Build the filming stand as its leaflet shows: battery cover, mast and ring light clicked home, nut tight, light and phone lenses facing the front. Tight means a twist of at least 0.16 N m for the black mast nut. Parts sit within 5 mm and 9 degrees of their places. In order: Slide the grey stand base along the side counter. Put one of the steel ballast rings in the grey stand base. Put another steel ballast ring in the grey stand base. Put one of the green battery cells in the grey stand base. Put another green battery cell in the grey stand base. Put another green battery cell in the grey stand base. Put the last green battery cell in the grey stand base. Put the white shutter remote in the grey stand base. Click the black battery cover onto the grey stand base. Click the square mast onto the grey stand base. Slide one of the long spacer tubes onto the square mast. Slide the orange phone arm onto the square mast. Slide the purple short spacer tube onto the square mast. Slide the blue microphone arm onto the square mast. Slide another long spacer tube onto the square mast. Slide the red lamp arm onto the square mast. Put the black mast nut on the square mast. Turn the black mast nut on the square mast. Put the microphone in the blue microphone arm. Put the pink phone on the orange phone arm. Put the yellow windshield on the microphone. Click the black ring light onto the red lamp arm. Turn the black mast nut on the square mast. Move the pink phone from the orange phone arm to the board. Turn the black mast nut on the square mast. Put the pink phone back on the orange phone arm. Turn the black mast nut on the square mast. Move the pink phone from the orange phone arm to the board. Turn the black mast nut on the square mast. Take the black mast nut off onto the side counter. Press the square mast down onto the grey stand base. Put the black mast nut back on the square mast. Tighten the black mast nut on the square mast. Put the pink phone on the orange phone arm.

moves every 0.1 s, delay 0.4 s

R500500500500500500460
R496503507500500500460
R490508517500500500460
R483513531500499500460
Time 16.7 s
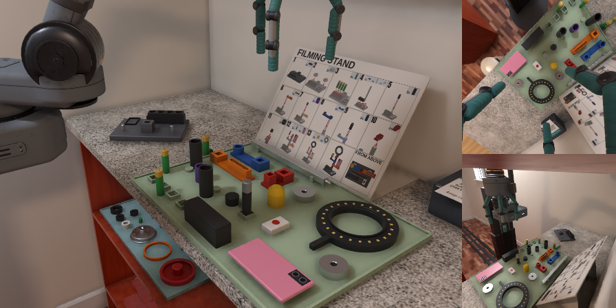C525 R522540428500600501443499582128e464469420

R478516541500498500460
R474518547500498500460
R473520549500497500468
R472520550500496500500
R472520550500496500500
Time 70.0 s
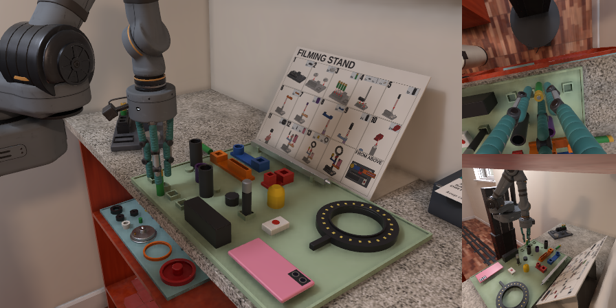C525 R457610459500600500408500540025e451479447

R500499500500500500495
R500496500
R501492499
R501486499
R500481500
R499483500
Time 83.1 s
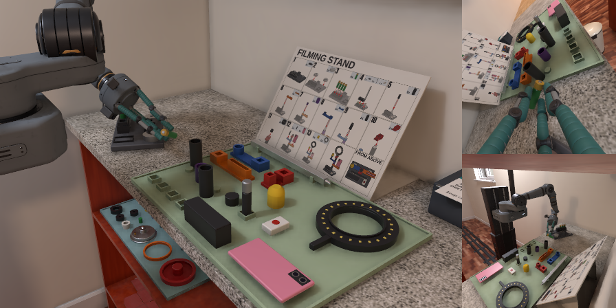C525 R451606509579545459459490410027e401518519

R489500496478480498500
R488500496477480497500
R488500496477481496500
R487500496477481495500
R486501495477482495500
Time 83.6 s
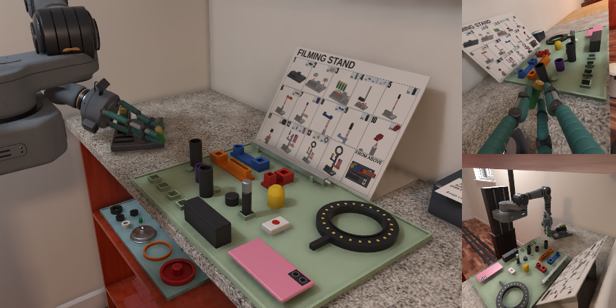C525 R446606507592531476491456411027e383525518

R485502494477483494500
R484503494479485493500
R487508496487490495500
R491512497494496498500e487516486
R496509498498499500500
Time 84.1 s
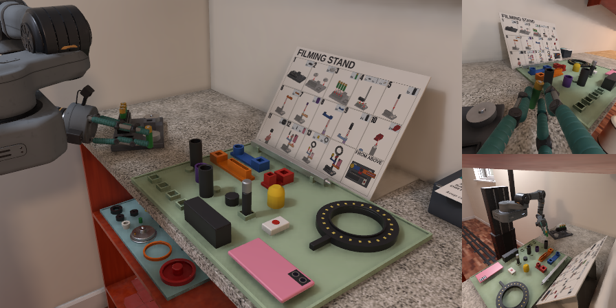C525 R439607505599516500513422439027e361537510

hold
hold
hold
R500505500
R500509500500500501500
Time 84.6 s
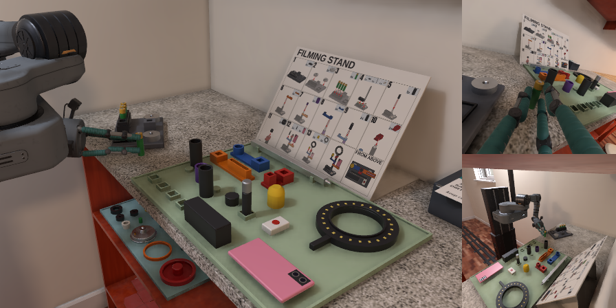C525 R435610503599512508514414451027e353544504

R499510500
R498510500
R499508500
R500505500
R501503500
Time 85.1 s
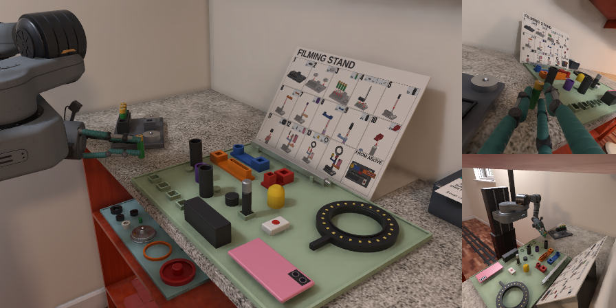C525 R435613503599512508515414451027e353547504

hold
hold
hold
R500500500500500500510
hold
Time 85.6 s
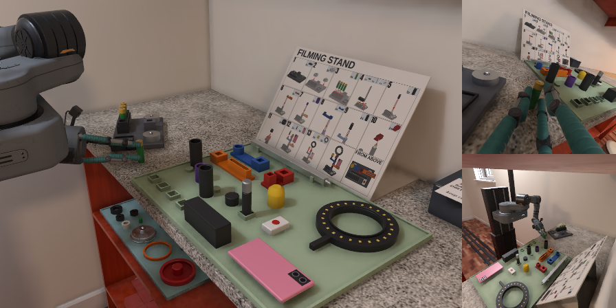C525 R435616503599512508515414451027e353549504

hold
hold
R493499499
R480498498
R471494498499501502493
R472489498497505504500
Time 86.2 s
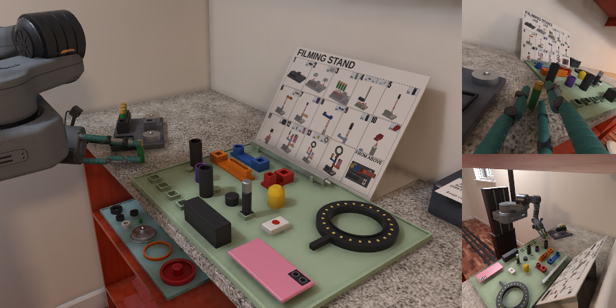C525 R435616503599512508515414451037e353549504

R482486497494511509500
R495485497491517515500
R504485498490520520500
R506486499491520522500
R505488499494519524500
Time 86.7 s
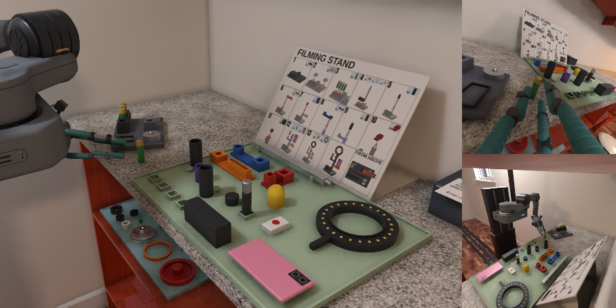C525 R423611502598520500518413454031e348538504

R505489499497518525500
R506489499500516526500
R506490500503515527500
R507490501507513527500
R508490502510512527500
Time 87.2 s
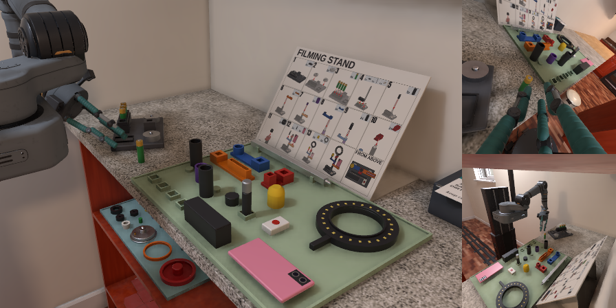C525 R425604501574556464539419456030e378506515

R510491503514510525500
R512493504518509523500
R514496505522509520500
R516501506524508516500
R515508505521506511500
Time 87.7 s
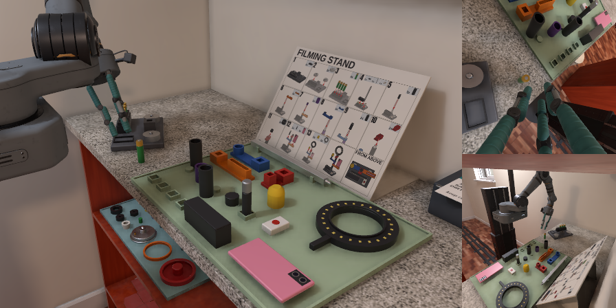C525 R429599502528589463560454435030e413483500

R511515504514504506500e522503483
R505515503507502503500e513508495
R501508501
R500502500
hold
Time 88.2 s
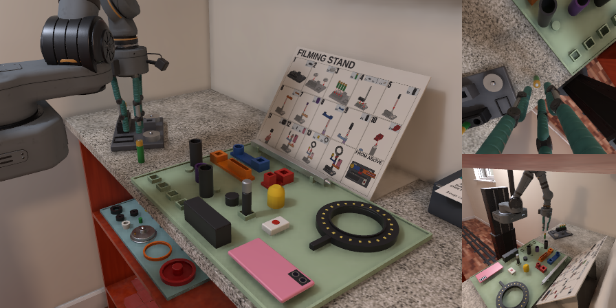C525 R436602505501600498558498418030e433476480

hold
R500505499e501499510
R500510499
R500516499
R500519500501500499500
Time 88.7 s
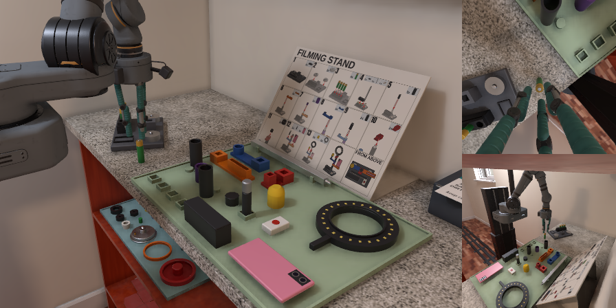C525 R437604505500600500557500418031e435477480

R500515500
R499509499
R500504499
hold
hold
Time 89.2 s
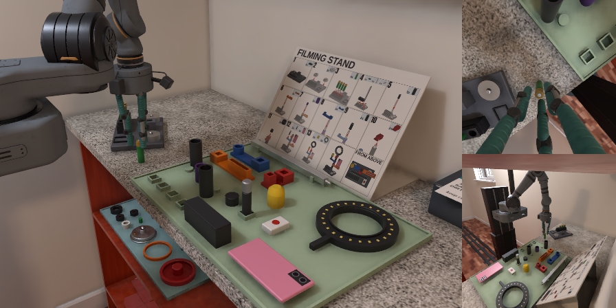C525 R437611505500600500558500418031e435481488

R500500500500500500482
hold
hold
hold
hold
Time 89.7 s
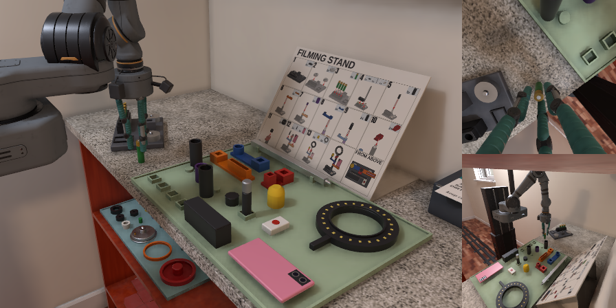C525 R437612505501600500557500418029e435482489

hold
R500499500
R500496500
R500491500
R500485500
R500481500
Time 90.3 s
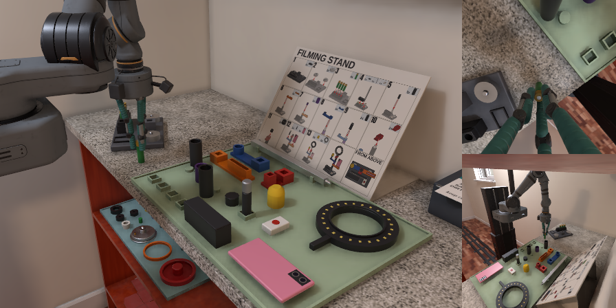C525 R437612505501600500557500418017e435482489

R500483500
R500489500
R500495501
R500498501
hold
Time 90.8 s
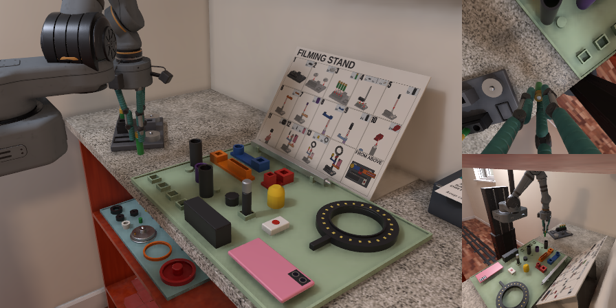C525 R437605505500600500557500418017e435476482

hold
R495493510500502500500
R489485522500505500500
R481483538499511500500
R475486549500516500500
R472489555500519500500
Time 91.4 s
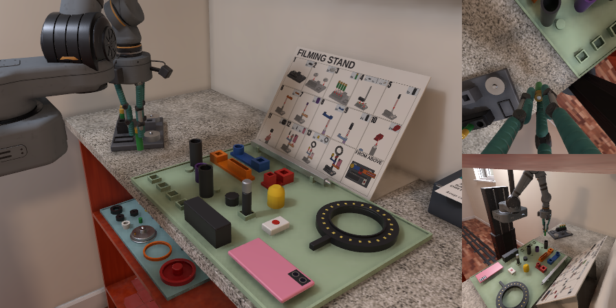C525 R437603505500600500557500418017e434475481

R472491557501520500500
R473495554501518500500
R476499548501514500500
R483505534501509500500
R490510520
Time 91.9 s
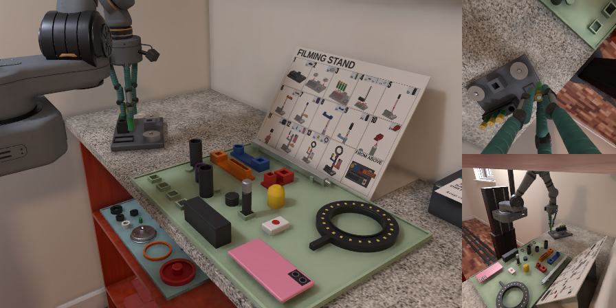C525 R425595529500600499534499406017e424478493

R496508508502501501500
hold
hold
hold
R500502501
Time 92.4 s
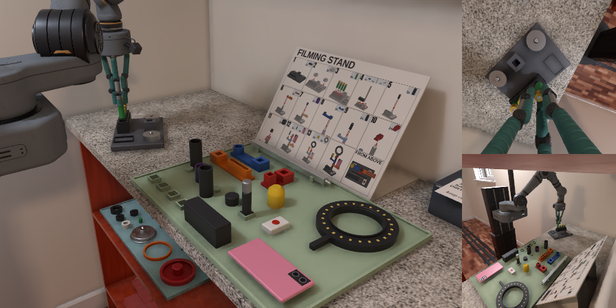C525 R415597548500600499516499401017e418484505

R501504501
R501506500
R501507500
R500513499
R500518500
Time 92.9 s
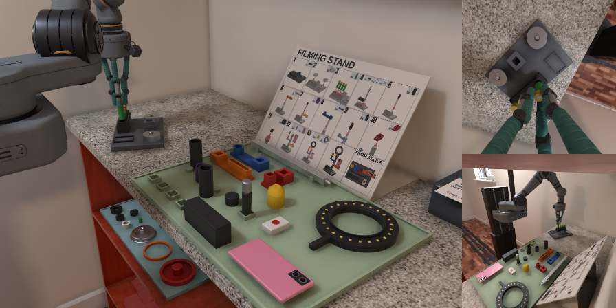C525 R415598548499600500516500401017e419485505

R500518500
R500514500
R500508500
hold
R500500500
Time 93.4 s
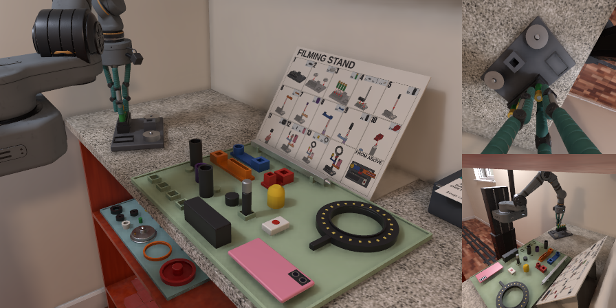C525 R415605548499600500516500401017e419489508

hold
R500500500499500500522
hold
hold
hold
hold
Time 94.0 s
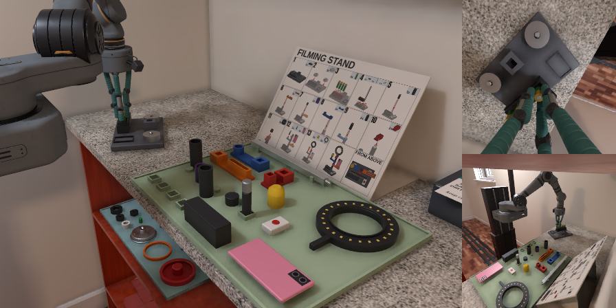C525 R415607548499600500516500401017e418490509

hold
R500500498
R502498487
R504495475
R506493466
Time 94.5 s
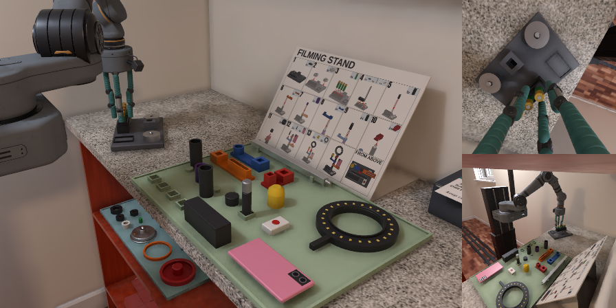C525 R415607548499600499516499401039e418490509

R509493462500501500510
R518491458500505500500
R527489454500509500500
R536487453499514500500
R542486455499519500500
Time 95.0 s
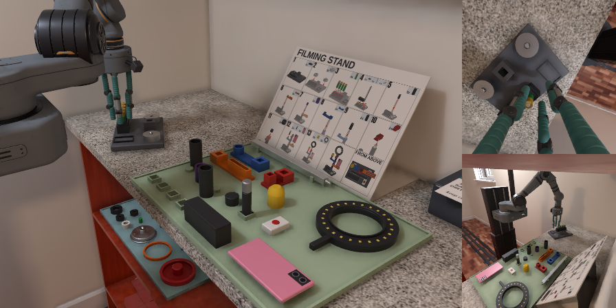C525 R417605536499600500515500401039e421483501

R546486459499523500500
R547486460499524500500
R548486460498526500500
R548486461499527500500
R548486461499528500500
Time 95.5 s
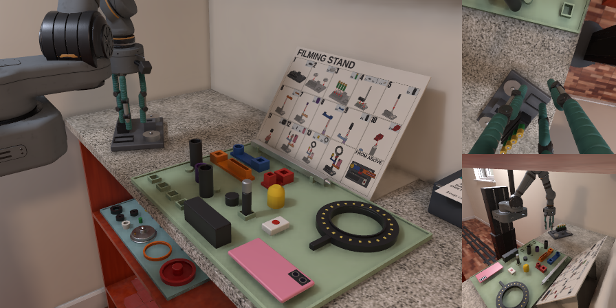C525 R435599513500600501491501400049e434474480

R547487460499529500500
R547488460499530499500
R548488459499530499500
R547489458499531499500
R546491457499531499500
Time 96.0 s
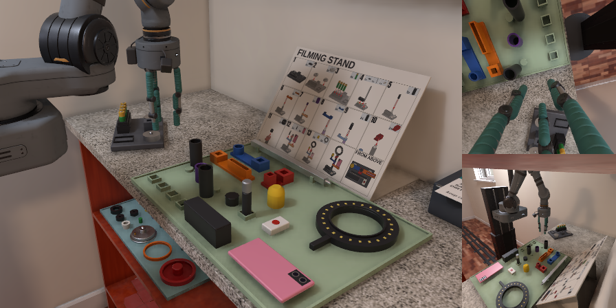C525 R460591491499600501444500417049e447469459

R546492457499530499500
R545494456499529499500
R545497454499528499500
R544501453499528499500
R541506452499526499500
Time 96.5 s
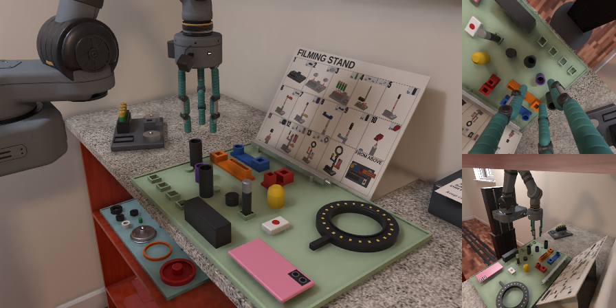C525 R485585468499600501408499461049e456468442

R539512452499525499500
R535522454500523499500
R530532459500520499500
R522541469500516499500
R514546481499512499500
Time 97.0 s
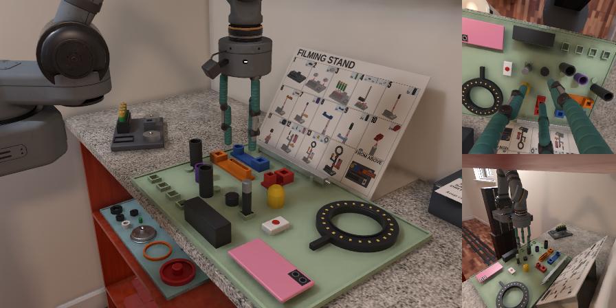C525 R508586443499600500401499512049e469473430

R507539492499506498500
R503528499
R500514501
hold
R500500501
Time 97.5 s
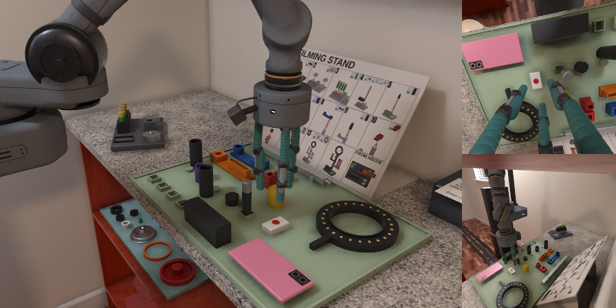C525 R521605426498600500409498542049e487486423

hold
hold
hold
R500505500
R500510500
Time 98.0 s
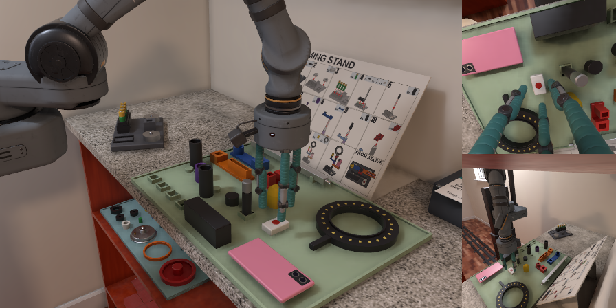C525 R521610426500600500409500542049e488488423

R501516500
R501518500
R500515500
R500509500
R500504500500500500500
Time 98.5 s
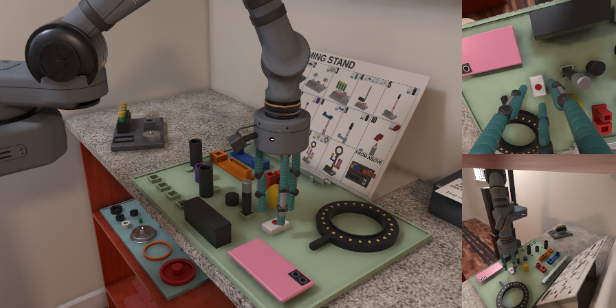C525 R521614426500600500409500542049e491490423

hold
hold
R500500500500500500480
hold
hold
